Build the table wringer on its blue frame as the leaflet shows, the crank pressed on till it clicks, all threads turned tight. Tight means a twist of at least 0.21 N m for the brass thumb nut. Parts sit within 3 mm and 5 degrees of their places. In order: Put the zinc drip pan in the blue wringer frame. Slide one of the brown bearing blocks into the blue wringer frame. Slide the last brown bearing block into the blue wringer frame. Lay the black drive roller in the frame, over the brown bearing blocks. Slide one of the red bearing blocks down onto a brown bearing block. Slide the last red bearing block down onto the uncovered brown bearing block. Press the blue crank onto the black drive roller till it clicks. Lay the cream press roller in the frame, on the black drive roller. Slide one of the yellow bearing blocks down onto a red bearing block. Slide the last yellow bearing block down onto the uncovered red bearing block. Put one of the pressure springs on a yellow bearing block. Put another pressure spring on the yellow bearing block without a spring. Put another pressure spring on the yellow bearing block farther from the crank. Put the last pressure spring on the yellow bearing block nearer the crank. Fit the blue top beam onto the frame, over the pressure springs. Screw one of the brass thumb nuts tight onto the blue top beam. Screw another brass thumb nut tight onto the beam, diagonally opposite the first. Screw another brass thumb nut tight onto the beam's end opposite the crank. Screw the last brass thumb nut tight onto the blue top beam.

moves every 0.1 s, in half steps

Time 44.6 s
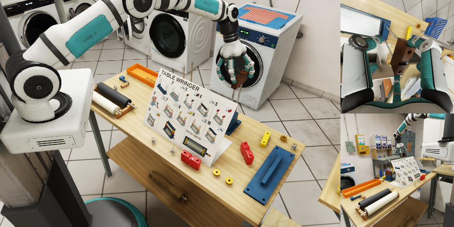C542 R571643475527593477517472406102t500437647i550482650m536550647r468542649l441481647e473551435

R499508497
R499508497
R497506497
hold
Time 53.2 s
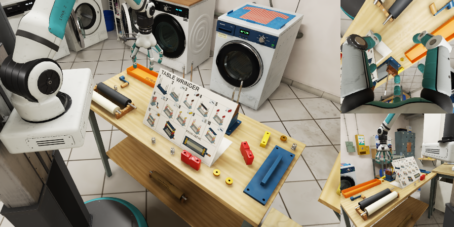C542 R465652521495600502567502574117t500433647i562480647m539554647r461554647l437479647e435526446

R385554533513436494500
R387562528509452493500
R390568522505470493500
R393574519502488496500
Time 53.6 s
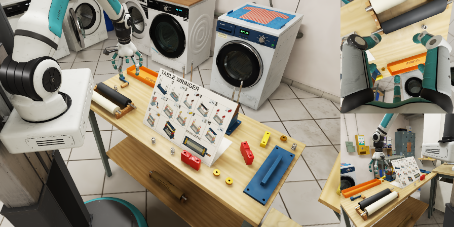C542 R441666527499600506541495591117t500433647i562480647m539554647r461554647l437479647e425529453

R399578515498506499500
R404580509496522500500
R419574502496530500500
R436562498496534500500
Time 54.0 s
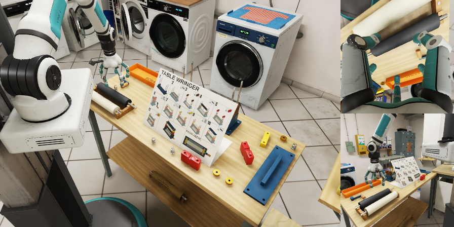C542 R422683529500600502555498583117t500433647i562480647m539554647r461554647l437479647e415540463

R456544497496530500500
R471530497497520501500
R486514498499510502500
hold
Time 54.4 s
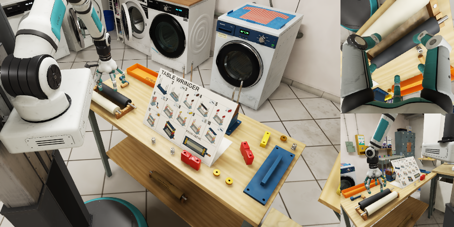C542 R416689529500600500566500575117t500433647i562480647m539554647r461554647l437479647e412545467

hold
R502498496
hold
hold
R501498498
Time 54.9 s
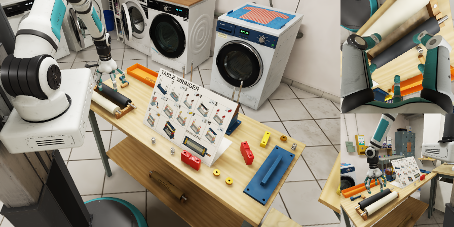C542 R416689529500600500566500575117t500433647i562480647m539554647r461554647l437479647e412545467

R503500499
hold
hold
hold
Rt500523500i504499501m492488500r509488500l495499501
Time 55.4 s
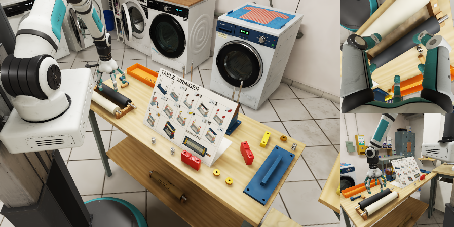C542 R417689529500600500566500575116t500434647i562480647m539554647r461553647l437479647e412545467

Rt500521501i515495498l485496498
Rt500520500i515495497m493489499l485495497
Rt500517499i515495496l485495496
Rt500513499i515495495l485495495
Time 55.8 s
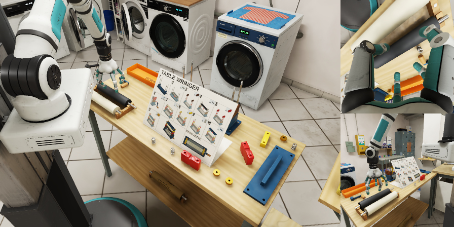C542 R417689529500600500566500575079t500462647i579474644m531542646r469542647l420474644e412545467

Ri514495495l486495495
Ri514495494l486495494
Ri512496495l488496494
Ri509497496l490497495
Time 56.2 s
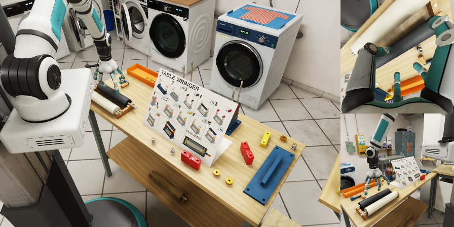C542 R417689529500600500566500575075t500467647i595469638m530541646r470542647l404468637e412545467

Ri507498497l493498497
Ri506498497l495498498
Ri505498498l495499498
R501500498i505499498l495499497
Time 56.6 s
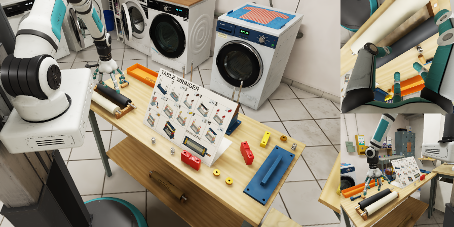C542 R417689529500600500566500575075t500467647i603466635m530541646r470542647l396466634e412545467

R501514498i505499498l495499497
R500530500i505499497l495498497
R500546500i505498497
R500556500i505498496l496498497
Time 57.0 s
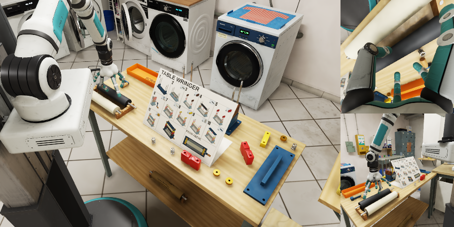C542 R417696530500600500566500575075t500467647i608465632m530541646r470542647l391465631e412550470

R501558498l497499498
R500550500503502499500
R501540498
R501530498
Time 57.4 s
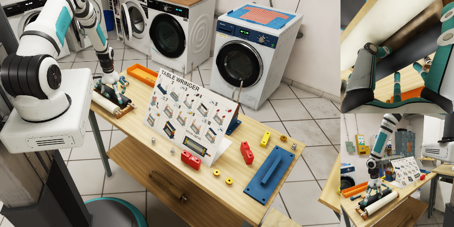C542 R417708530500600500566500575075t500467647i610464630m530541646r470542647l388464629e413559473

R501516498
hold
R499498497
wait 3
Rt500507500m496494502r505493501
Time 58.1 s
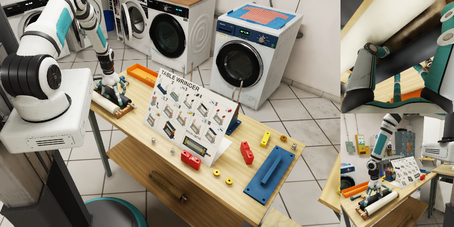C542 R417710530500600501566499575074t500467647i610464630m530541646r470542647l388464629e413561474

Rm496495502r504495502
Rt500505500m496495502r504495502
Rt500503500m495494501r505493501
Rt500504499m494493500r506492500
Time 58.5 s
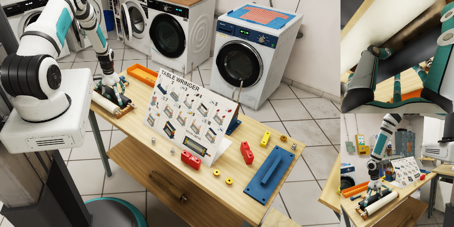C542 R417710530500600501566499575061t500472647i610464630m526536649r474536649l388464629e413561474

Rt500505499m494492500r506491500
Rt500506497m494492499r507490498
Rt500508497m493491499
Rt500509496r506492498
Rt500510495
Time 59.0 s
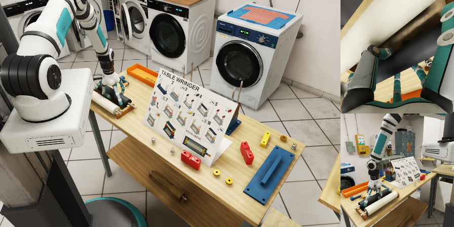C542 R417709530500600501566499575057t500472647i610464630m524533650r476533650l388464629e413561474

Rt500511495m495492498
Rt500511494
R501496498
R501484498
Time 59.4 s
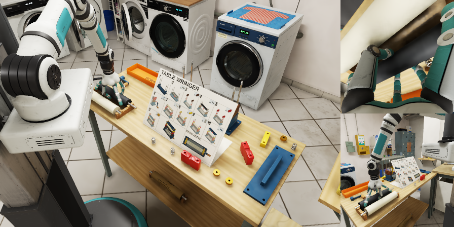C542 R417710530500600501566499575057t500473646i610464630m524533650r476534650l388464629e413561474

R501468498
R504446495
R509424489
R522414477500504500500
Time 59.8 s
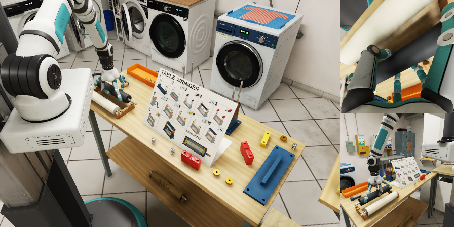C542 R418700528500600501566499575057t500473646i610464630m524534650r476534650l388464629e413552471

R536412465500508500500
R549410449500510500500
R559408440500512500500
R564408437500512500500
